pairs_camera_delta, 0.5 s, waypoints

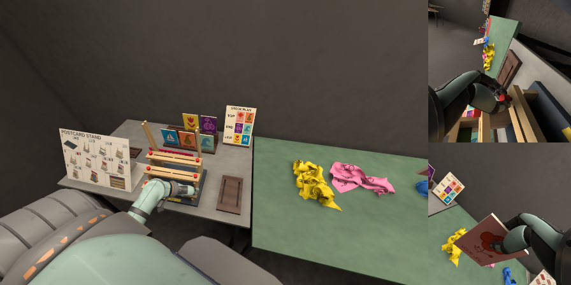R 505 1 234, 4 59 81, 22 -79 57, 3, tips 13 31 105, 21 46 106, 6 47 106. L -103 236 692, 14 29 95, -99 7 13, 11, tips 13 -27 104, 20 -50 106, 5 -50 105. Base. Head 28 44. Camera 747, 0 -71 -70

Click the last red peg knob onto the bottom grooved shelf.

R: position x=+0 y=+0 z=+0 rotation rx=-0.1 ry=+0.0 rz=+0.0 grip=-3 thumb thumb_x=+0 thumb_y=+4 thumb_z=-1 index index_x=-1 index_y=-2 index_z=-1 middle middle_x=+0 middle_y=-2 middle_z=-1 | L: position x=+0 y=+0 z=+2 rotation rx=-5.4 ry=-0.7 rz=+0.8 grip=-11 thumb thumb_x=+2 thumb_y=-8 thumb_z=-2 index index_x=-1 index_y=+5 index_z=-2 middle middle_x=+0 middle_y=+3 middle_z=-1 | base forward=+0 left=+0 turn_left=+0.0 | head pan=-0.1 tilt=+0.0
